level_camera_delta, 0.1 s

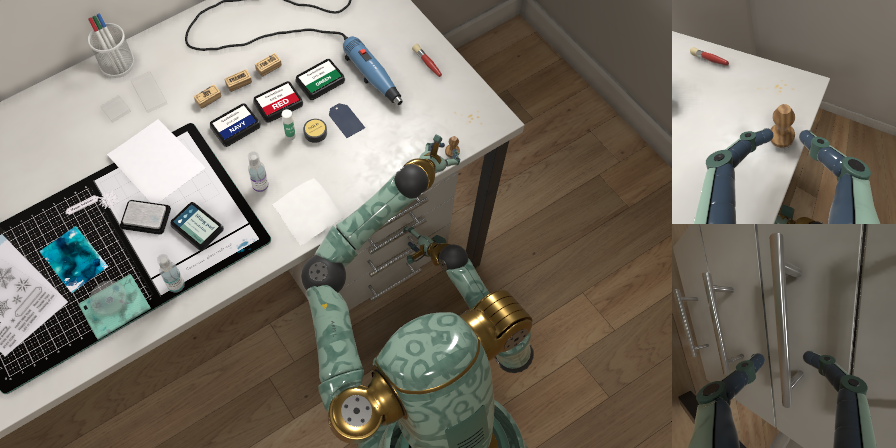R 89 1878 958, -56 55 62, -30 -83 47, 30, tips 0 -21 96, 0 20 97. L 163 1519 984, 49 47 74, 84 0 -55, 20, tips 0 17 95, 0 -13 95. Camera 2324, -4 88 47, 100 5 0

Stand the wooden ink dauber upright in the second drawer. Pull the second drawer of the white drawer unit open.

R490509509500499500499t500500500i500500500 L508508512500500500513t500505502i500492502
